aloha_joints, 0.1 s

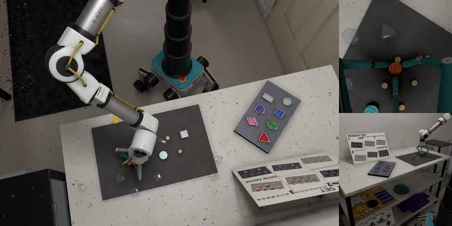R joints 11 77 -56 94 58 -58 -116, 303 -638 -9, -12 -21 -97, -80 60 -3, 39, tips 0 -26 168, 22 13 167, -22 13 166. Torso joints 532. Base. Camera 544 -661 1242, -21 22 -95, 74 67 -1
[0.186, 1.352, -0.983, 1.644, 1.010, -1.021, -2.028, 0.22, 0.000, -0.026, 0.168, 0.022, 0.013, 0.167, -0.022, 0.013, 0.166, 0.532, 0.000, 0.000, 0.000]

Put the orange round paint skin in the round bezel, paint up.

[0.186, 1.347, -0.985, 1.639, 1.006, -1.023, -2.026, 0.17, 0.000, -0.021, 0.168, 0.018, 0.011, 0.167, -0.019, 0.011, 0.167, 0.532, 0.000, 0.000, 0.000]
